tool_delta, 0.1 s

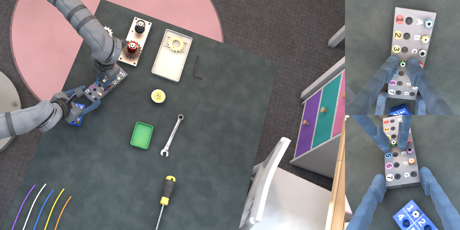R -24 1553 599, 51 67 54, 73 0 -68, 59. L 26 1545 665, 0 100 0, 70 0 -71, 15. Camera 1576, 17 93 33, 98 -18 0

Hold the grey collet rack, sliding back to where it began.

R500500500500500500495 L493511490500500500500
